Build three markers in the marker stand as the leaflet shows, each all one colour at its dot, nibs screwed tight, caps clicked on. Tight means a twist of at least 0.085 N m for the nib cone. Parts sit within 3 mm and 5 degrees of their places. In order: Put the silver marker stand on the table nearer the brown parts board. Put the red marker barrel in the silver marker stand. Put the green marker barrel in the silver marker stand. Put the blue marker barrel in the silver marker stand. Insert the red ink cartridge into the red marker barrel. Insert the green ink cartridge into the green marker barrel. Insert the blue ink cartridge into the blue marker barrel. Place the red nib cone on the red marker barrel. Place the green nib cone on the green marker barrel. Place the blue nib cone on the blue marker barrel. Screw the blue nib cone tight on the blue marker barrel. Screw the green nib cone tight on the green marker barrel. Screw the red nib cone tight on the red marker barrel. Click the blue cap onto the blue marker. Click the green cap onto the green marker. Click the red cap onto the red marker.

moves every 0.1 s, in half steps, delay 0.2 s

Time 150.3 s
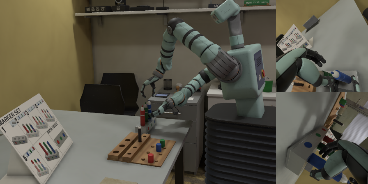C514 R514636666409534525473500404044t513511604i520568605m506567605e607594727 L513608666500600500591500542037t513485605i520436605m505435605e549514624

L499544497e476544507
L500542500e479540505
L501536498e475540500
L501518498e484526500
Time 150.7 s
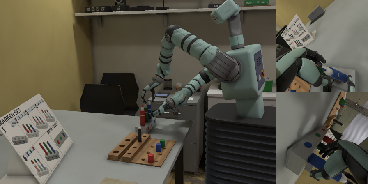C514 R514636666409534525474500404044t513511604i520568605m506567605e607594727 L513618666500600500589500546037t513485605i520436605m505435605e544523625

Le493512501
hold
hold
hold
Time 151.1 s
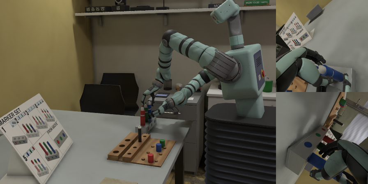C514 R514636666409534525473500404044t513511604i520568605m506567605e607594727 L513622666500600500589500546037t513485605i520436605m505435605e542525625

hold
R501496498
L499498497
hold
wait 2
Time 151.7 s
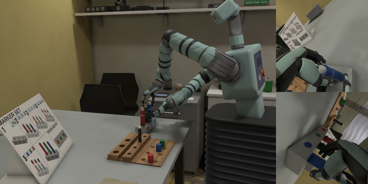C514 R514636666409534525473500404044t513511604i520568605m506567605e607594727 L512622666500600500589500546037t513485605i520436605m505435605e542525625

Rt500505500i500495500m500495500 Lt500493500i500505500m500505500
hold
Rt500505500i500495500 Lt500493500i500505500m500505500
Rt500504500i500495500m500495500 Lt500494500i500505500m500505500
Rt500504500i500495500m500496500 L501496498t500494500i500505500m500505500
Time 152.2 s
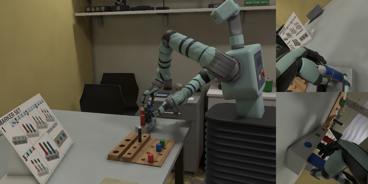C514 R514636666409534525473500404036t513515604i520564605m506563605e607594727 L512622666500600500589500546028t513480605i520440605m505439605e542525625

Rt500504500i500495500m500496500 Li500505500m500505500
Rt500504500i500495500m500496500 Lt500500499i500506500m500501500
Rt500504500i500495500m500496500 Lt500495498i499502499m500502499
Rt500504500i500495500m500496500 Lt501489497i499503499m500504498
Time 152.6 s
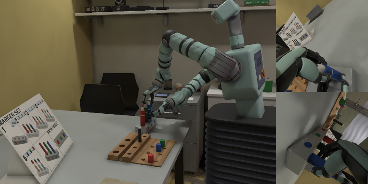C514 R514636666409534525473500404026t513519605i520558605m506558605e607594727 L512622666500600500589500546021t513477605i520445606m505443606e542525625

Rt500505500i500501500m500498500 Lt501483495i499504498m500506497
Rt500505499i500498499 L503496499t501487497m500505498
Rt501510497i499495498m499496498 L504496500
Rt501514496i499491498m499493497 L504496500500524500500
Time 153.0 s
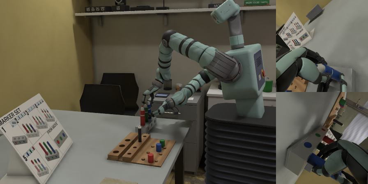C514 R514636666409534525473500404023t513521605i520557605m506557605e607594727 L512622667500600500589500546019t513475604i520444605m505443605e542525625

Ri499492498 L503496499500566500500
Rt501514496i499491498m500493497 L502498496500596500500e448488437
Ri499492498m500493498 L502498496500606500500t501487496i499506498m500506498e415516406
L502498496501606498500t501486496i499507498m500507498
